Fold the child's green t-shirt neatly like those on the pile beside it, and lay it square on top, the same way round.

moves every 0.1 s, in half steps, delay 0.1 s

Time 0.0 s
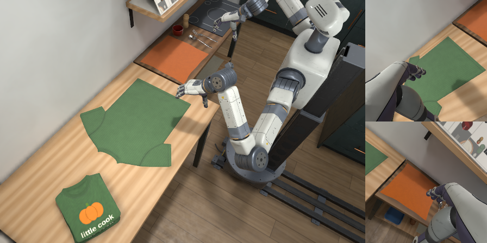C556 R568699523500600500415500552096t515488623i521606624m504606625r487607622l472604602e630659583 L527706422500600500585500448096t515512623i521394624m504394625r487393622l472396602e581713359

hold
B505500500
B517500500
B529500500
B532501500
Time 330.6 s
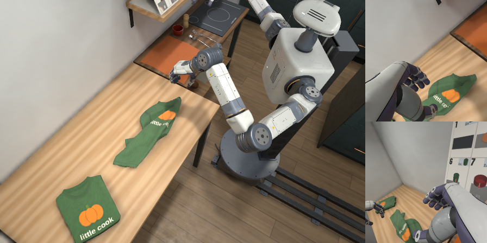C556 R534660528487557419401488507057t515510625i521582625m504583625r488583622l472585609e611688612 L516699441501600499583499444042t515482624i521425625m504425626r487425622l473422609e577688366

R500500502
hold
R500500500
hold
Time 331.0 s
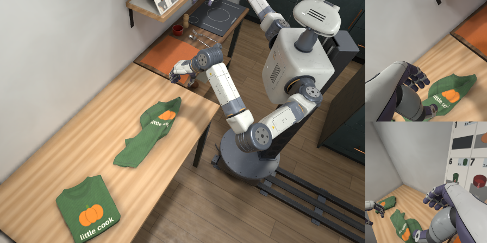C556 R534660528487557419401488507057t515510625i521582625m504583625r488583622l472585609e611688612 L516699441500600499583499444042t515482624i521425625m504425626r487425622l473422609e577688366

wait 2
B500500502
B500500510
B500500525
B500500540
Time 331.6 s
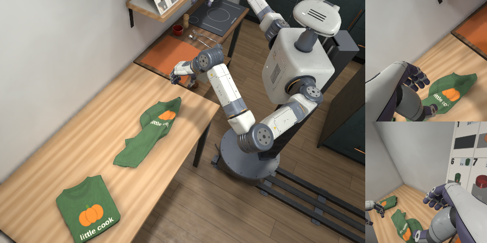C556 R533660526489557418401488505057t515510625i521582625m504583625r488583622l472585609e610688611 L517699439501600499584499446042t515482624i521425625m504425626r487425622l473422609e578688365

B500500554
B500500563
B500500569
B500500572
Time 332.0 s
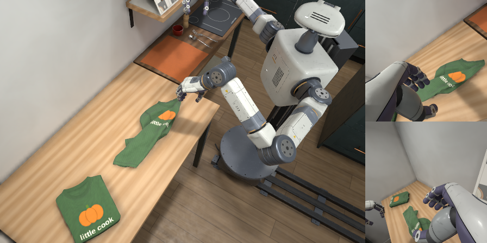C556 R526660501505557418402488486057t515510625i521582625m504583625r488583622l472585609e583688599 L527699412501600500593499463042t515482624i521425625m504425626r487425622l473422609e602688351

B500500570
B500500565
B500500556
B500500543
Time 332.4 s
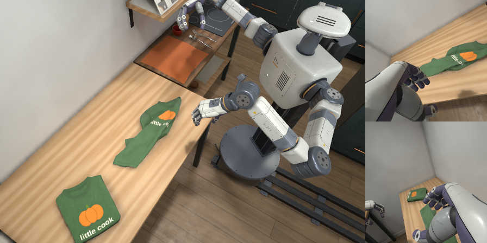C556 R524660475521557420406488467057t515510625i521582625m504583625r488583622l472585609e561688582 L542699388501600500598499481042t515482624i521425625m504425626r487425622l473422609e627688343

B500500529
B500500514
hold
hold
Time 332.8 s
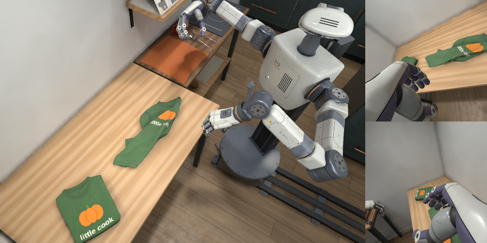C556 R524660467525557422408488462057t515510625i521582625m504583625r488583622l472585609e555688577 L547699382501600500599499487042t515482624i521425625m504425626r487425622l473422609e634688341

hold
hold
hold
R500502500 L500502500
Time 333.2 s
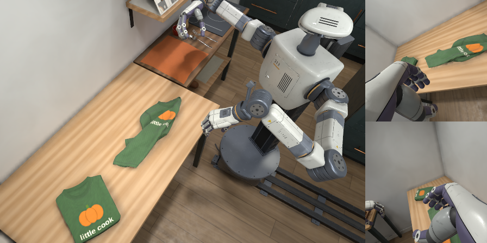C556 R524660468525557421408488463057t515510625i521582625m504583625r488583622l472585609e555688577 L547699382501600500599499487042t515482624i521425625m504425626r487425622l473422609e634688341

R500514500e500514500 L500514500e500514500
R500532500e500532500 L500532500e500532500
R500546500e500546500 L500548500e500546500
R498554500e503548504 L498554500e502550500
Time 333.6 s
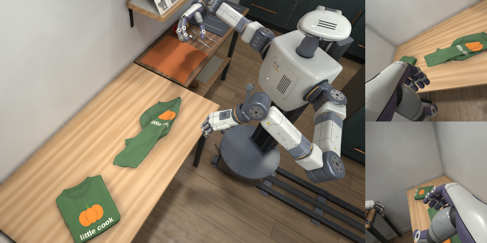C556 R524664468525557421408488463057t515510625i521582625m504583625r488583622l472585609e555691577 L547704382501600500599499487042t515482624i521425625m504425626r487425622l473422609e634691341

R500554500e503548504 L500552500e502550500
R500550500e500548502 L500548500e500548500
R500542500e500542500 L500542500e500544500
R500534500e497540496 L500536500e498538500
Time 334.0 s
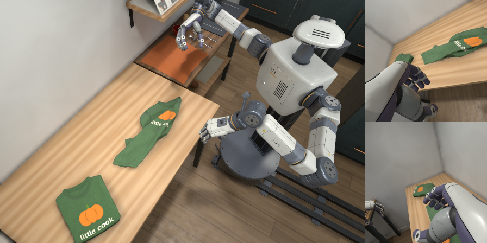C556 R524676468525557421408488463057t515510625i521582625m504583625r488583622l472585609e556703578 L547716382501600500599499487042t515482624i521425625m504425626r487425622l473422609e634703341

R500518500e495528495 L500520500e498526502
hold
hold
hold
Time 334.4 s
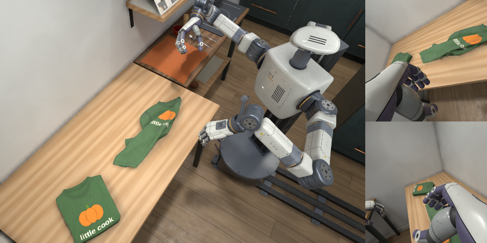C556 R524678468525557421408488463057t515510625i521582625m504583625r488583622l472585609e555707577 L547718382501600500599499487042t515482624i521425625m504425626r487425622l473422609e634706341

hold
hold
R489512498504498501500t500504500i500495500m500495500r500495500l500495500 L494506515t500501500i500499500m500499499r500499500l500499500
R479522497507498503500 L491508530
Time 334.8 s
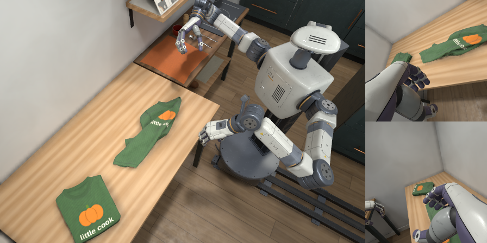C556 R523679468525558422408488462055t515511625i521581625m504582625r488582622l472584609e555707577 L546718383501600500599499487042t515482624i521425625m504425625r487424622l473422609e634707342

R471530495509496505500t500504500 L487510541m500499500
R467532495511496506500t500501500m501500500 L485512545500498500500
R464534494511496506500t500506499i499496500m500499500 L484514549
R463536494513496508500t500502500i500499500m500499500 L483514554
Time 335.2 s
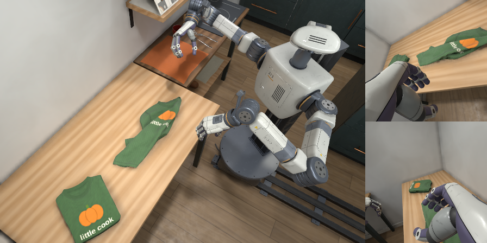C556 R517686467525564427410488459047t515515625i521577625m504578625r488578622l472580609e553707575 L544721392501600500599499488044t515483624i521424625m504424625r487424622l473421609e628707344

R460540492513496508500i500501500m500499500 L481514558
R458544493515494508500 L478516561
R456548491515494508500 L478518564500498500500
R454548491516494510500 L477520569e457494532
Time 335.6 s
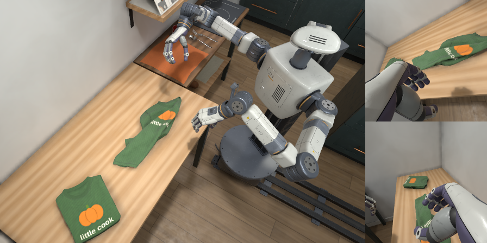C556 R508695466524573435412488454046t515516625i521577625m504577625r488578622l472580609e550708571 L539724404501600500599499488044t515483624i521424625m504424625r487424622l473421609e620707350

R454552490516494510500 L477522571e457494534
R454554490518494509500 L476522573500498502500e459498533
R453558488518494509500 L476524573
R453558488518494511500 L476526573
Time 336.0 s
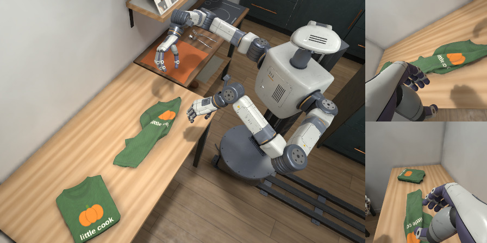C556 R500705464522580445415488449046t515516625i521578625m504577625r488578622l472580609e547709568 L535728418500600500599500489044t515483624i521424625m504424625r487424622l473421609e613706355

R455560485520494511500 L476530573500498500500
R457562485520494511500 L476532575
R459564485520494511500 L476532575
R461564484518492511500 L476534573500498500500
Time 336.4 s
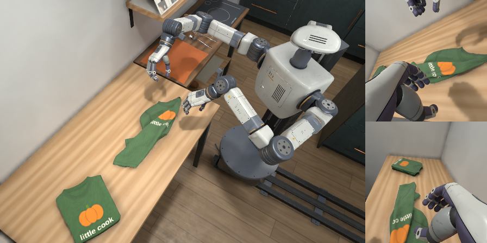C556 R490718462518589457418489443046t515516625i521578625m504577625r488578622l472580609e543710562 L530734433500600499600500490044t515483624i521424625m504424625r487424622l473421609e604707364

R465564484518492511500 L477536571
R468566481518494511500 L477540569e466506552
R472566480518494509500 L478540564502498502500
R472566480518494509500 L478540564
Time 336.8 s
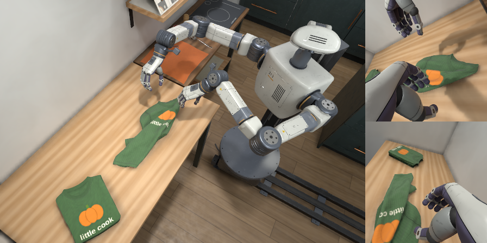C556 R483731459514594470422492438046t515516625i521578625m504577625r488578622l472580609e539713556 L526742447501600499600499491044t515483624i521424625m504424625r487424622l473421609e596709376

R475564482518494509500 L480542562500498500500e476498549
R479562481518494509500 L482544560e480478548
R481558483516494510500 L483540554e482482548
R483560483516494510500 L482540552500498502500
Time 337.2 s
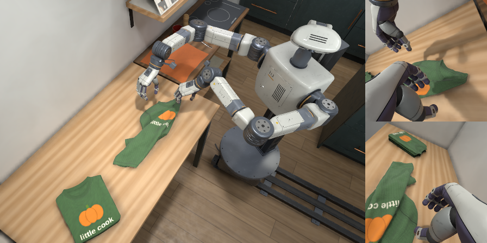C556 R478746455508598485426496433046t515516625i521578625m504577625r488578622l472580609e535715547 L521751461501600499600499492044t515483624i521424625m504424625r487424622l473421609e590708389

R483554483513496508500 L484536547
R485550482512496508500e492506475 L485536545
R487546486512496508500e492504475 L487534541
R490542488511496506500e494506479 L488530537
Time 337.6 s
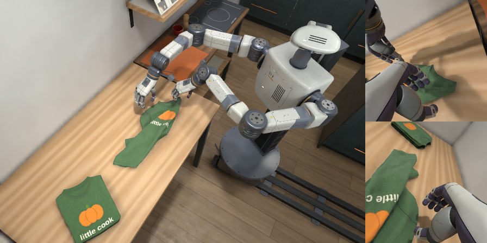C556 R474756452504600493428498430046t515516625i521578625m504577625r488578622l472580609e534717543 L518758470500600500600500493044t515483624i521424625m504424625r487424622l473421609e588711396

R490540488511496504500e494508477 L489528534500498500500
R490534489509496505500 L490524528
R495520493 L495514517
hold
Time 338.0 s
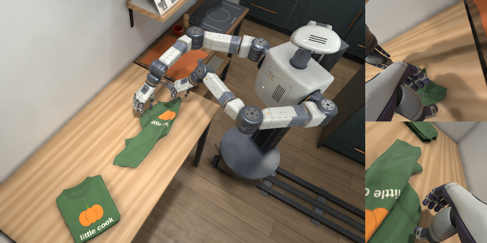C556 R472763451501600500430500428046t515516625i521578625m504577625r488578622l472580609e532719538 L516763476501600500600499494044t515483624i521424625m504424625r487424622l473421609e586714403

hold
L500500500
hold
R498504500 L500504500
R498510500 L500508500
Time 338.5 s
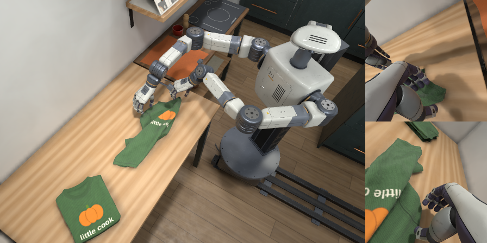C556 R472764450500600500430500428046t515516625i521578625m504577625r488578622l472580609e532719538 L516764477500600500600500494044t515483624i521424625m504424625r487424622l473421609e586714404

R498516500 L498516500
R500520500 L498520500
R498524500 L498524502
R498526500500500502500 L498524500
